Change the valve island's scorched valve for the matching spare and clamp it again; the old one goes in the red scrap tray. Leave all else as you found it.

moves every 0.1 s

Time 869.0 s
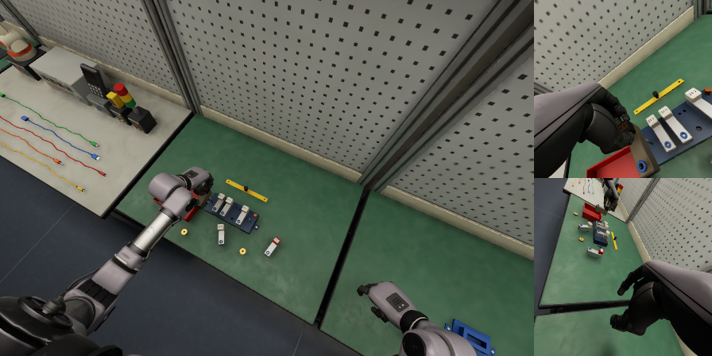C564 R574690245500600500454500589021t515521624i523572625m505543574r489540566l473537559e550650154 L439706339500600500454500411018t515471624i522439625m505439625r488458556l472461552e400646242

L447500517r500499500l500499499
L447500517
L449502517
L462510512
L475518507
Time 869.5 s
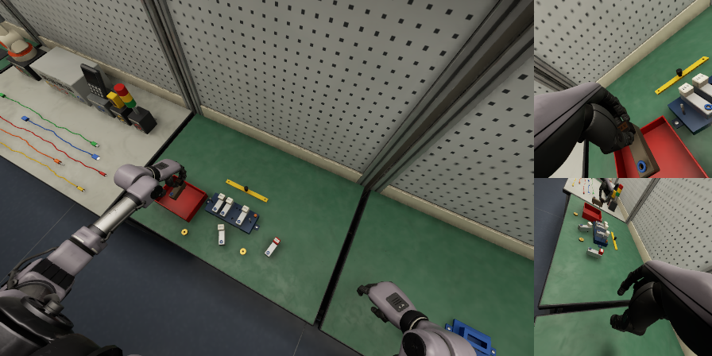C564 R574690245500600500454500589021t515521624i523572625m505543574r489540566l473537559e550650154 L413708347500600501454501411018t515471624i522439625m505439625r488457556l472460551e384633250

L488523503
L496523502
L500515501
L501505500
hold
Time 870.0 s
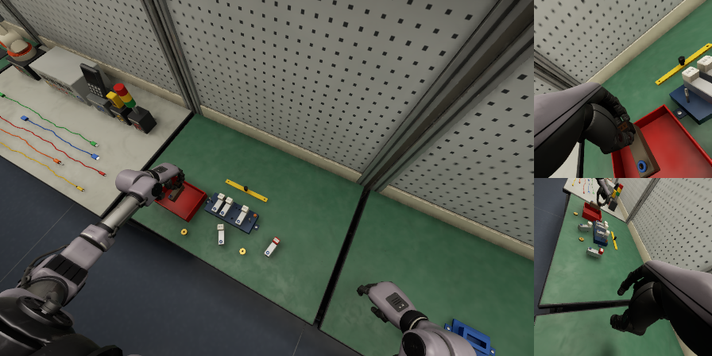C564 R574690244500600500454500589021t515521624i523572625m505543574r489540566l473537559e549650154 L410717348500600501454501411018t515471624i522439625m505439625r488457556l472460551e389636253

hold
hold
L499512501500501501500
L499524502
L500529502499501501500
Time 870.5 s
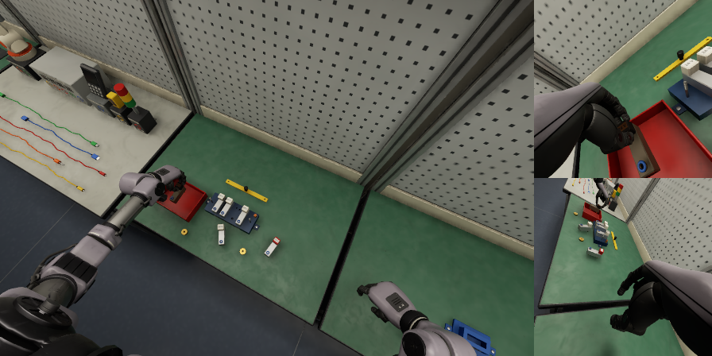C564 R574690244500600500454500589021t515521624i523572625m505543574r489540566l473537559e549650154 L410721348499600501454500411018t515471624i522439625m505439625r488457556l472460551e392638254

L499527502499501501500
L499521501
L500515500
L500508500
hold
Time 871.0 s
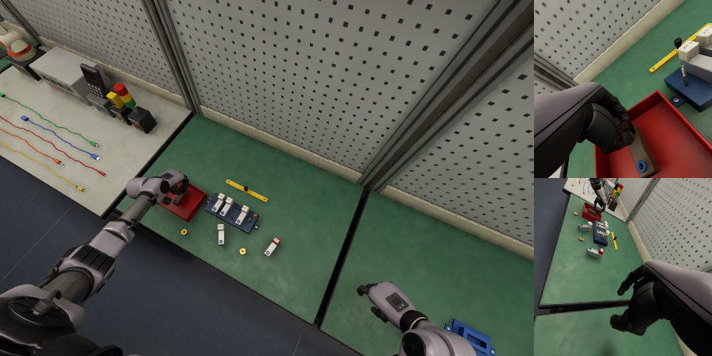C564 R574690245500600500454500589021t515521624i523572625m505543574r489540566l473537559e549650154 L409731349499600500453499412017t515471624i522439625m505439625r488457556l472460551e400641259

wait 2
Lt501487496i500506498m500507497
Lt500496499i500502499m500502499
Lt500501500i500499500m500499500
hold
Li500499500m500499500
Lt500501500i500499500m500499500
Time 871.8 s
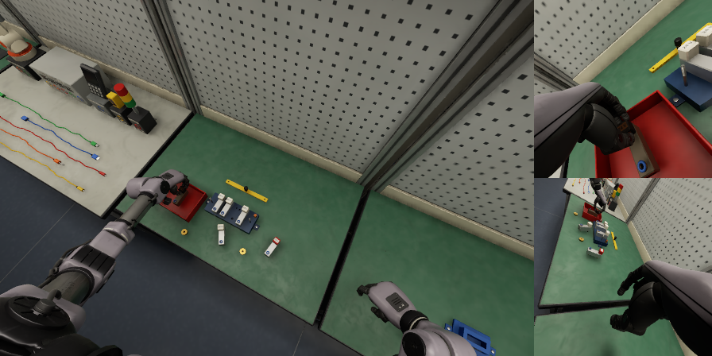C564 R574690244500600500454500589021t515521624i523572625m505543574r489540566l473537559e550650154 L409732349498600500453499412021t515473624i522437625m505437626r488457556l472460551e400641259

Lt500503500i500497500m500497500
Lt500507500i501493500m500492500r500501503l500501502
Lt500507500i501492500m500491500r500502506l501502505
Lt500503500r500503507l501502506
Lr500502506l500501505
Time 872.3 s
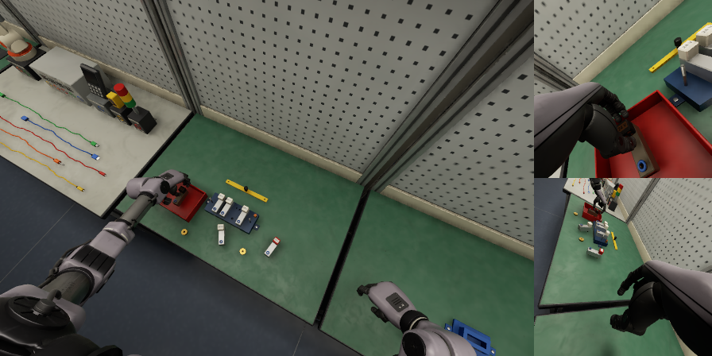C564 R574690244500600500454500589021t515521624i523572625m505543574r489540566l473537559e550650154 L409732348498600500453499412037t515479624i523429625m505428626r489459562l473462556e400641259

Ll500500503
L500498500r500500502l500500502
L500488500
L499475500r500500501
L499465500
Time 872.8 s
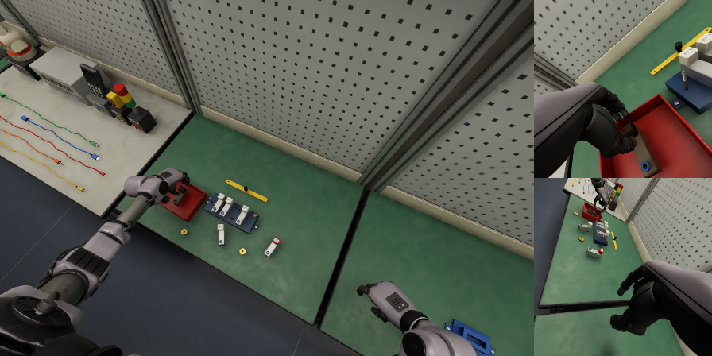C564 R574690244500600500454500589021t515521624i523572625m505543574r489540566l473537559e550650154 L409726348498600500453499412037t515479624i523428625m505427626r489460565l473462559e396640256

L502462497500499500500
L512469488500496500500
L522481478500492499500
L532493469500488499500
L538498464500486499500
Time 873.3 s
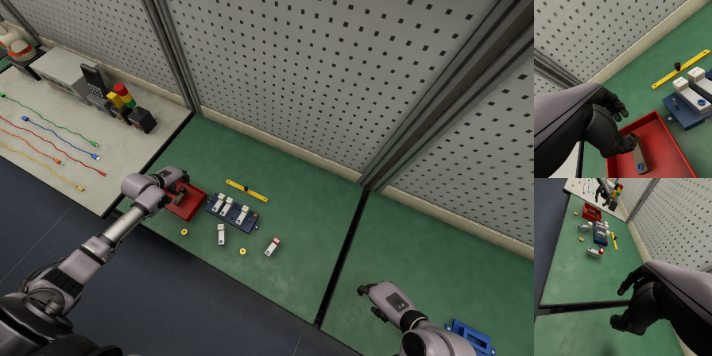C564 R574690245500600500454500589021t515521624i523572625m505543574r489540566l473537559e550650154 L417713341499600500462500407037t515479624i523428625m505427626r489460566l473462559e389639244

L541500461500485499500
L540501461500484500500
L541501461500484500500
L540500461500485500500
L540500461500485499500
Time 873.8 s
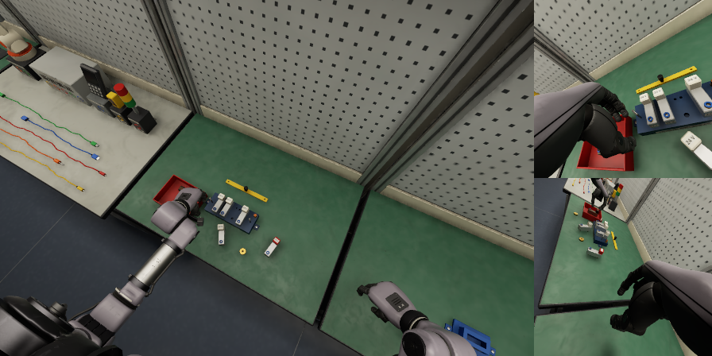C564 R574690245500600500454500589021t515521624i523572625m505543574r489540566l473537559e549650154 L439713320499600500490500401037t515479624i523428625m505427626r489460566l473462559e409649221

L539502462500485499500
L533507469500487500500
L526513476500490500500
L515518486500495500500
L506519494500498500500
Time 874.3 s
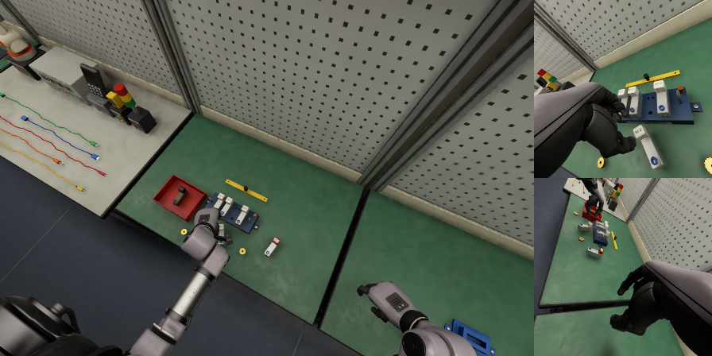C564 R574690244500600500454500589021t515521624i523572625m505543574r489540566l473537559e549650154 L454718305500600500510500401037t515479624i523428625m505427626r489460566l473462559e431651206

L501512499
hold
hold
hold
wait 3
L499500500
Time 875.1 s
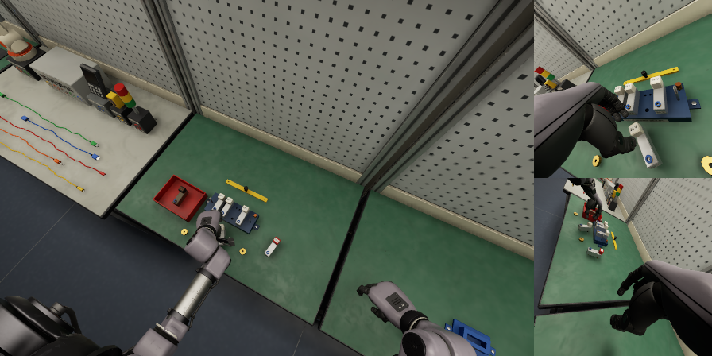C564 R574690244500600500454500589021t515521624i523572625m505543574r489540566l473537559e550650154 L455721305500600500511500401037t515479624i523428625m505427626r489460566l473462559e432651206

hold
hold
hold
L500510504499501500500
L500519507499502500500
L500521508
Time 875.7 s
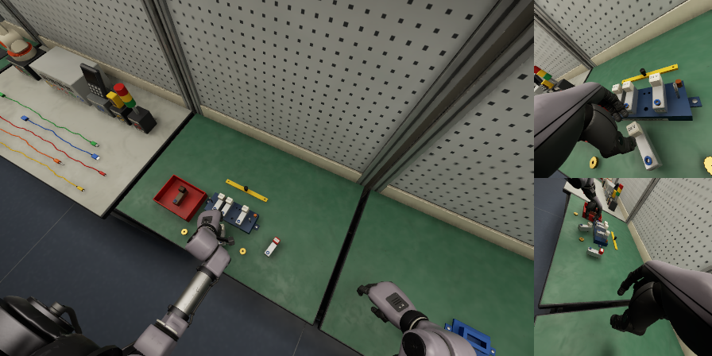C564 R574690245500600500454500589021t515521624i523572625m505543574r489540566l473537559e550650154 L454725307500600500509500400037t515479624i523428625m505427626r489460566l473462559e431652209

L500519504t500499500i500502500m500503500
L500517502t500495500i500505500m500506500
L500514500
L500508500t500496500i500505500m500506500
L500503500500501500500t499496500i500505500m500506500
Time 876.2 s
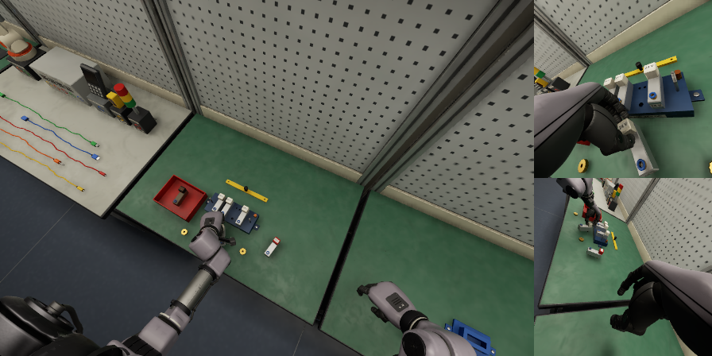C564 R574690244500600500454500589021t515521624i523572625m505543574r489540566l473537559e549650154 L455733308500600500509500400026t516474624i522433625m505434626r489460566l473462559e432653213

Li500505500m500506500
Lt500496500i500505500m500506499
Lt500501500i500505500m500501499
Lt500499500i500501500m500502499
L500498500t501492498i500503499m500504498r500500499
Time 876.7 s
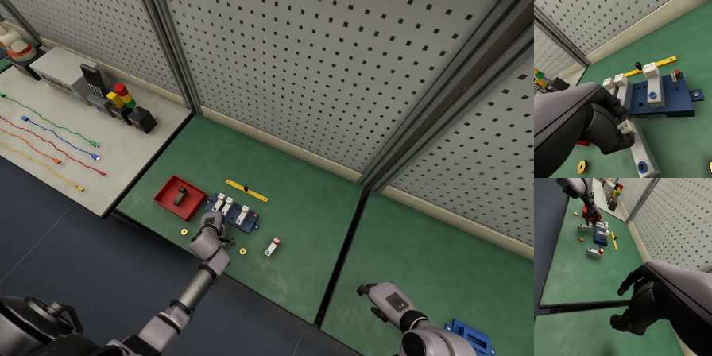C564 R574690245500600500454500589021t515521624i523572625m505543574r489540566l473537559e550650154 L454733308500600499508499400021t515474625i522439626m505438625r489460566l473462559e432653213

L500487500t501484496i500505498m500507498r500500497l500500498
L500474500t502481494i499508497m500509496
L501461500r500500497l500500497
L501456500i499509497m500509496r500500497
L502456503500502500500m500509497l500500498
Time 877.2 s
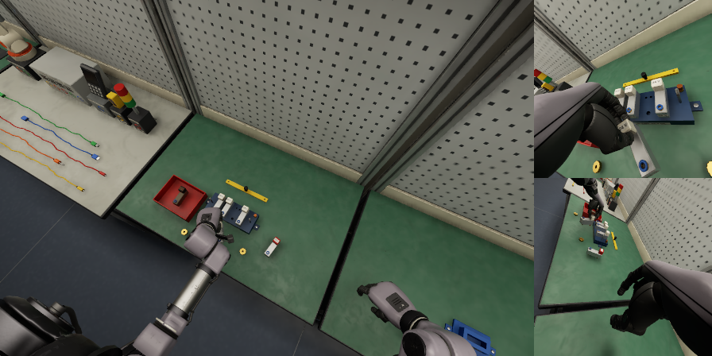C564 R574690244500600500454500589021t515521624i523572625m505543574r489540566l473537559e550650154 L455718308500600500508500400017t515471624i522439625m505439625r489460562l473462556e431651208

L506463508500506500500r500500497l500500498
L515474521499515500500
L524486533499524500500r500499497l500499498
L528495542500529500500
L528502541500530500500
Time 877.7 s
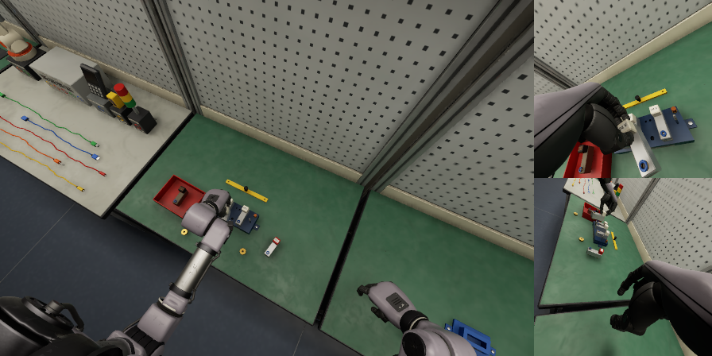C564 R574690245500600500454500589021t515521624i523572625m505543574r489540566l473537559e549650154 L463707320500600499477499403017t515471624i522439625m505439626r488459557l473461553e432654221

L522512531500523500500r500499499l500499498
L513522519500514500500
L506531507500507500500
L501534502t501483495r500499499l500499499
L500527500
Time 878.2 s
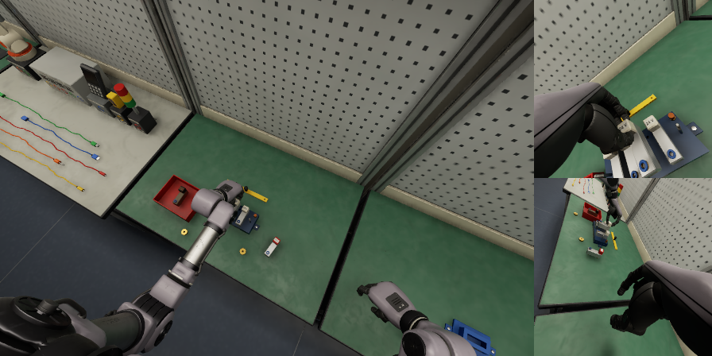C564 R574690244500600500454500589021t515521624i523572625m505543574r489540566l473537559e549650154 L470718330499600499454499411017t515471624i522439625m505439626r488458556l472460551e434655234

L500518500
L500507500
hold
L500500500
hold
hold
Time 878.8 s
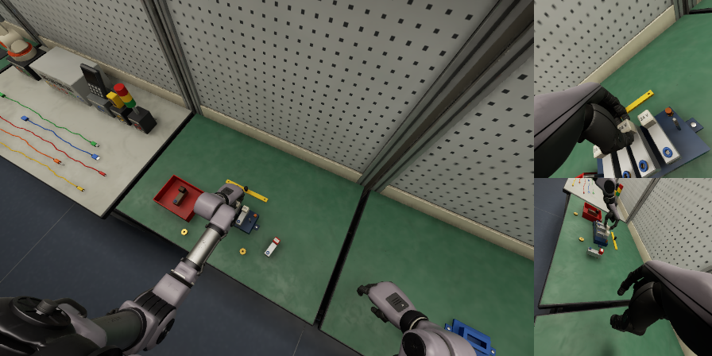C564 R574690244500600500454500589021t515521624i523572625m505543574r489540566l473537559e550650154 L470723330499600499454499411017t515471624i522439625m505439626r488457556l472460551e435655235

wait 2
L500500500
L500502501499501500500
L500503501499502500500
L500503502500503501500
L501503501
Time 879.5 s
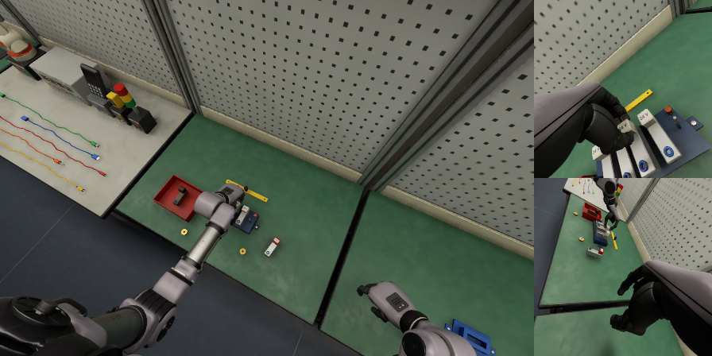C564 R574690244500600500454500589021t515521624i523572625m505543574r489540566l473537559e550650154 L470725330498600499451498413017t515471624i522439625m505439626r488457556l472460551e435655236

L501502501
hold
L499500501
L498501500
L499501499
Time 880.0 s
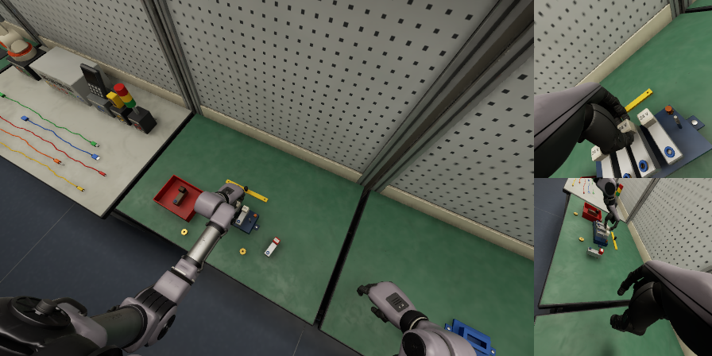C564 R574690245500600500454500589021t515521624i523572625m505543574r489540566l473537559e550650154 L470725331498600499451498413017t515471624i522439625m505439626r488457556l472460551e435655237

L500501498
hold
L501501500
L501501501
L501501501
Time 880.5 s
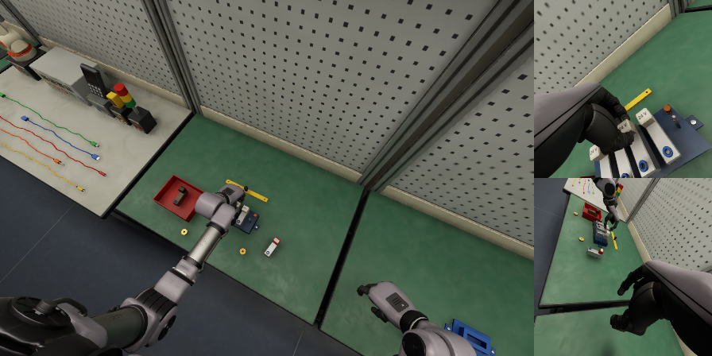C564 R574690244500600500454500589021t515521624i523572625m505543574r489540566l473537559e550650154 L470726330498600499451498413017t515471624i522439625m505439626r488457556l472460551e435655236

L500502500
L499504500
L500504500
L500502501
L500501500
hold
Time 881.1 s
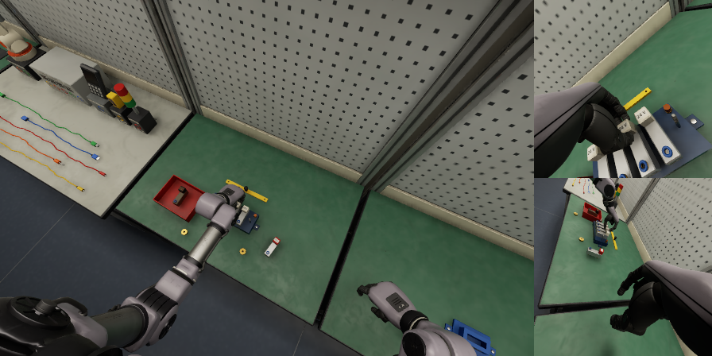C564 R574690245500600500454500589021t515521624i523572625m505543574r489540566l473537559e550650154 L470727330498600499451498413017t515471624i522439625m505440626r488457556l472460551e436655237

hold
Lt500491498i500504499m500505498
Lt500501500i500501500m500501500
Li500499500m500499500
hold
Lt500500499i500499500m500499500
Lt500501500i500499500m500499500
Lt500505500i501494500m500494500r500500501
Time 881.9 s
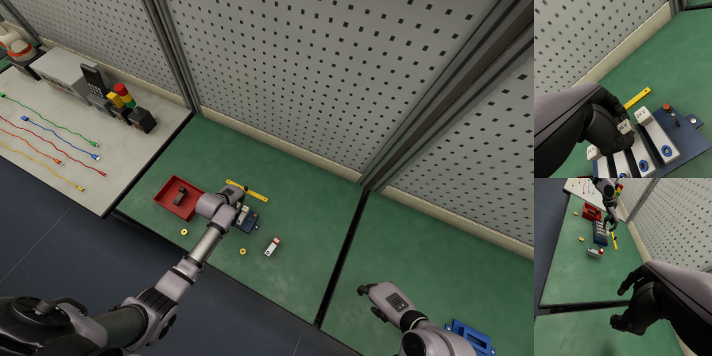C564 R574690244500600500454500589021t515521624i523572625m505543574r489540566l473537559e550650154 L470728330498600499451498413022t515474624i522437625m505438626r488457556l472460551e436655237

Lt500508500i501491500m500489499r500502505l500501504
Lt500505500i501492500m500491499r500501505
Lt500501500r500501505l500501504
Lm500499500r500501505l500501504
Lr500501505l500501504
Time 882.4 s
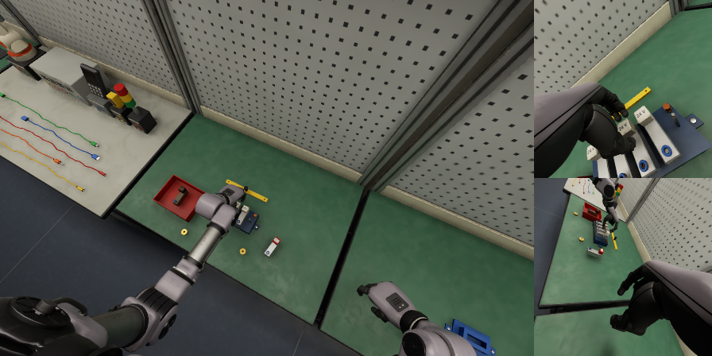C564 R574690244500600500454500589021t515521624i523572625m505543574r489540566l473537559e550650154 L470728330498600499451498413037t515479624i523428625m505427625r489459563l473461556e436655237

L500493500l500501503
L500482500l500501502
L501473505
L503471512
L508476525500499499500t500497500i500504500m500503500
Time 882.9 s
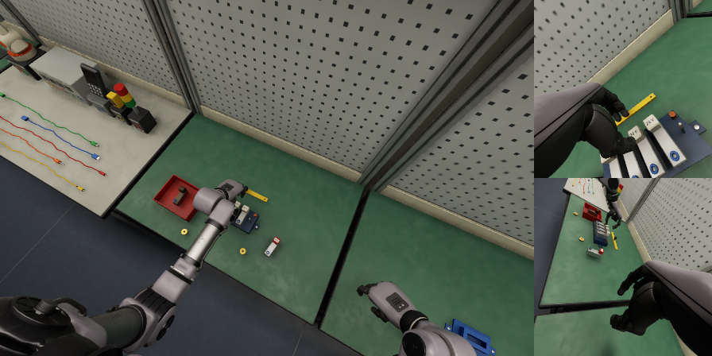C564 R574690244500600500454500589021t515521624i523572625m505543574r489540566l473537559e550650154 L471718333498600499451498413037t515479624i523428625m505427625r489460566l473463559e435655237

L513486538500498499500t500496500m500505500
L515494545501497499500t500499500i500501500m500501500
L513502540t500496499i500502499m500502499
L508513528500499500500t500500501i500501500m500501500
L504524516500499500500t500500501m500500501
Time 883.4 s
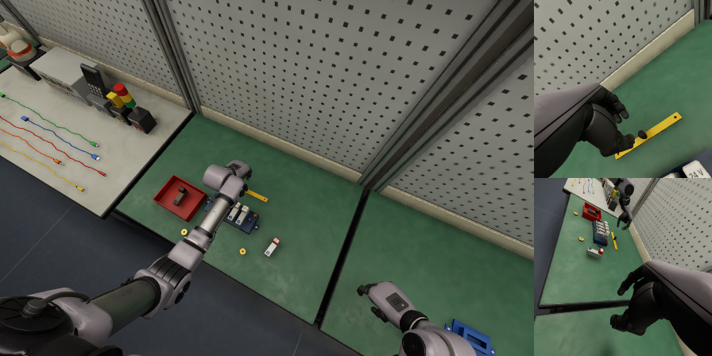C564 R574690245500600500454500589021t515521624i523572625m505543574r489540566l473537559e549650154 L477717352500600499454499411029t515475624i522432625m505431625r489460566l473463559e443652255

L502528507t501494499i500503500m500503500r500500499l500500499
L501527502t500499500i500501500m500501500r500500501l500500501
L501519500r500500501l500500501
L500509500i500499500
Li500499500
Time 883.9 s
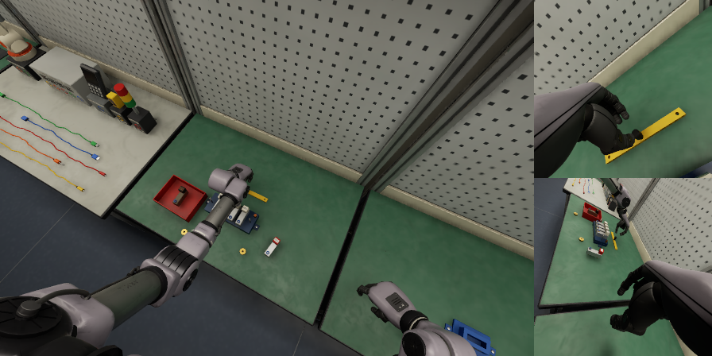C564 R574690244500600500454500589021t515521624i523572625m505543574r489540566l473537559e549650154 L477728354500600499455499411027t515474625i522433625m505433625r489460567l473463560e446650260

hold
hold
hold
L500509500
L500517499
L500518499
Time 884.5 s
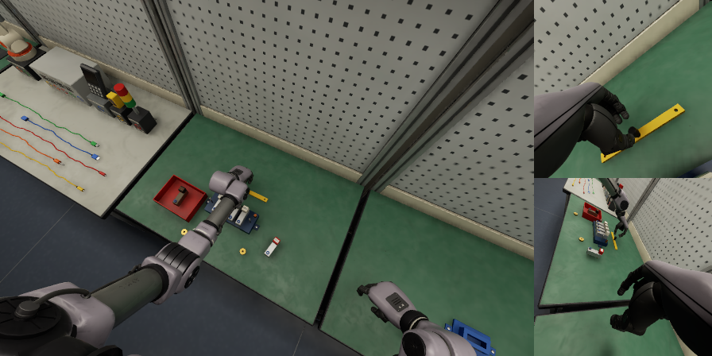C564 R574690244500600500454500589021t515521624i523572625m505543574r489540566l473537559e550650154 L477732353500600499455499411027t515474625i522432625m505432625r489460567l473463560e447649262

L500514500t500497500i500501500m500501500
L500513501t500494500i500505500m500505500
L500512500500499500500
L500507500t500495500i500505500m500505500
Lt500495500i500505500m500505500
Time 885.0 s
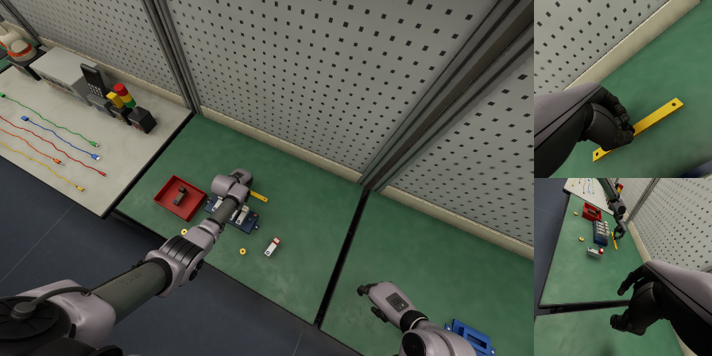C564 R574690244500600500454500589021t515521624i523572625m505543574r489540566l473537559e549650154 L477738353500600499455499410015t515468625i522438625m505438625r489460567l473463560e449647266

Lt500495500i500505500m500505500
Lt500500499i500503500m500505500
Lt500494498i500502499m500502499r500500499l500500499
Lt501485495i500505498m500504497r500500497l500500498
L500498500t502479493i499507497m500506496l500500497
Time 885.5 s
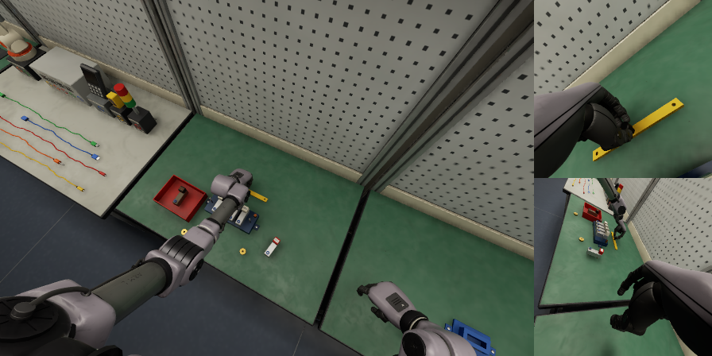C564 R574690244500600500454500589021t515521624i523572625m505543574r489540566l473537559e550650154 L477738353500600499455499410011t515466624i522440625m505440625r489460565l473462559e450647266

L500487500t502482494i499508497m500507496r500500497
L500475500i499509497m500508496r500500497l500500497
L500464500m500509496r500500497
L500459500t502482494i499510497r500500497l500500498
L498459498t503481493m500509496r500500497l500500498
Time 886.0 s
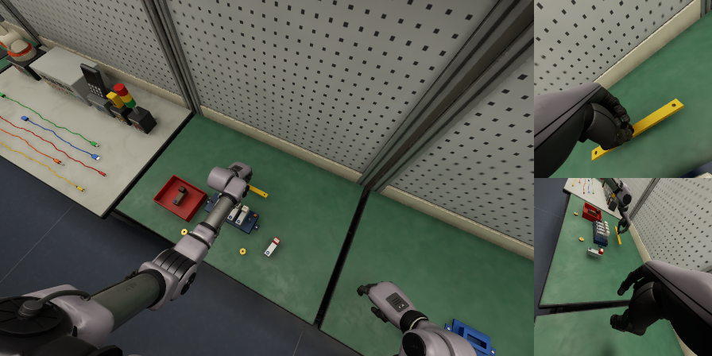C564 R574690244500600500454500589021t515521624i523572625m505543574r489540566l473537559e550650154 L477722353500600500456500410010t515465624i522440625m505440625r489460560l473462555e445650258

L495464492l500499498
L489475480r500499497l500499498
L483488468
L477497458499501500500i499510496l500499498
L476501455r500499499
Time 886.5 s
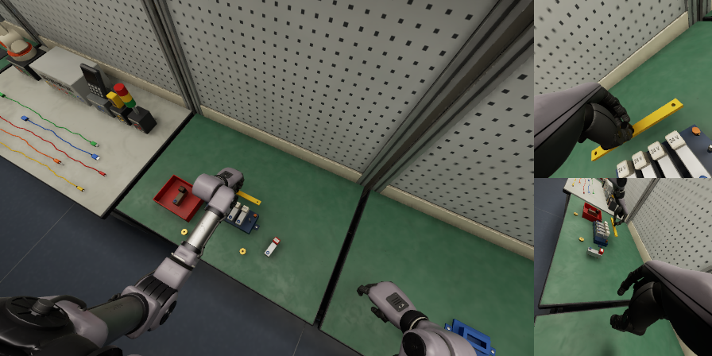C564 R574690244500600500454500589021t515521624i523572625m505543574r489540566l473537559e550650154 L469712338499600499455499411010t515465624i522440625m505440625r488459556l473461552e435654243

L478502459
L483502467
L489504480
L495506491
hold
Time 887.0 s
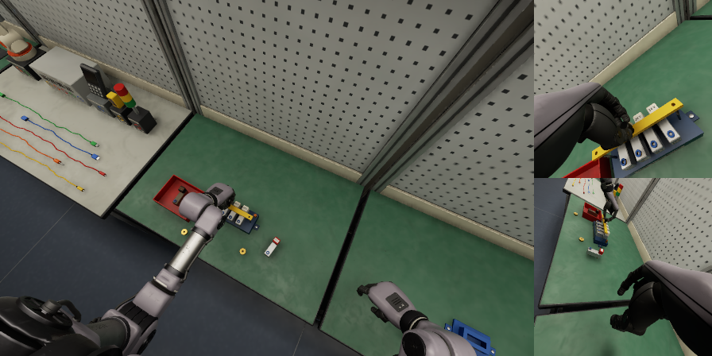C564 R574690245500600500454500589021t515521624i523572625m505543574r489540566l473537559e550650154 L463714326500600499455499411010t515465624i522440625m505440625r488458556l472461551e426654230

hold
L500500500
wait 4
L500501500
L499503500
L499504499500500499500
L499504499500500498500
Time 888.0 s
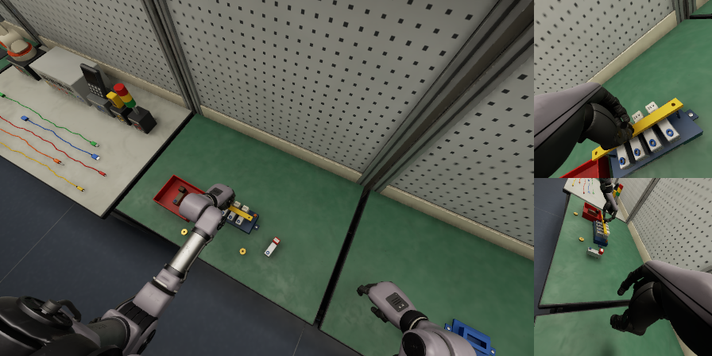C564 R574690244500600500454500589021t515521624i523572625m505543574r489540566l473537559e550650154 L462716326500600499455499411010t515465624i522440625m505440625r488458556l472461551e425654229

L499504499
hold
L500501500
hold
L499501500
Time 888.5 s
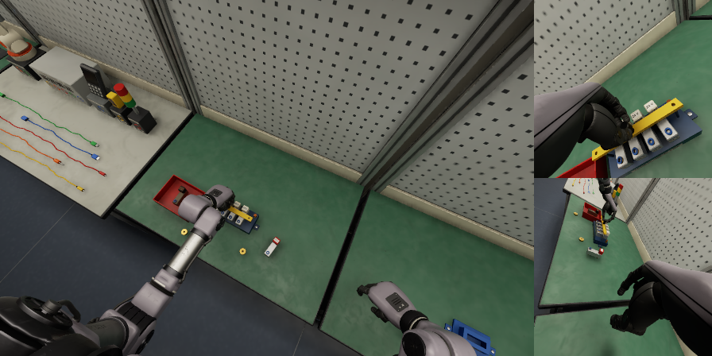C564 R574690244500600500454500589021t515521624i523572625m505543574r489540566l473537559e550650154 L462717325501600499455500411010t515465624i522440625m505440625r488458556l472461551e425654229

hold
L500501499
hold
L501501499
L501501501
L501501501
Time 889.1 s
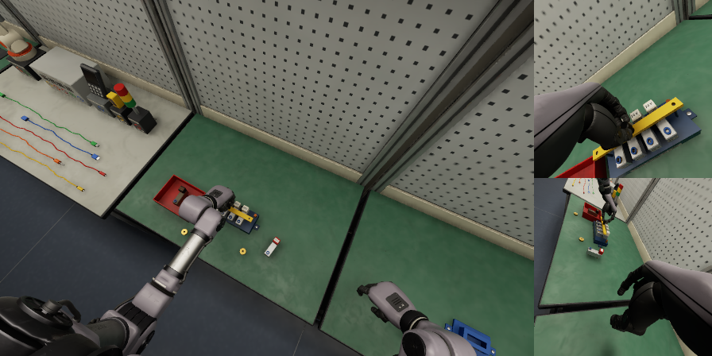C564 R574690244500600500454500589021t515521624i523572625m505543574r489540566l473537559e550650154 L462718325501600499455500411010t515465624i522440625m505440625r488458556l472461551e425654229

L500503501
L499504500
L499505500
L500505500
L500505500
